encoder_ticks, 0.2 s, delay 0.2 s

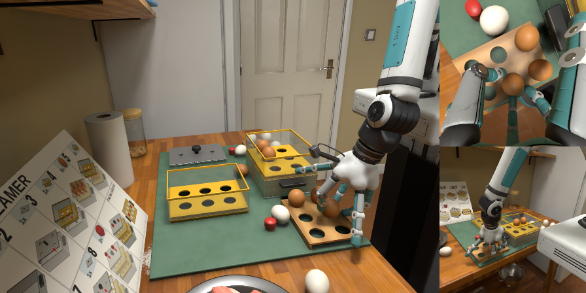R joints -45 29 129 -46 28 -103, 404 226 54, 26 -22 -94, -96 -20 -22, 47, tips 0 -32 146, 112 -37 129, 18 25 147, -19 26 147, -113 -37 129. Torso joints 773. Base. Camera 751 756 459, -14 -91 -38, -99 16 -4
1534,2377,3512,1528,2370,876,47,0,-32,146,112,-37,129,18,25,147,-19,26,147,-113,-37,129,773,0,0,2048

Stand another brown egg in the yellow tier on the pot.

1534,2377,3513,1528,2371,876,22,0,-22,146,112,-36,130,12,17,146,-12,16,146,-113,-37,129,773,0,0,2048
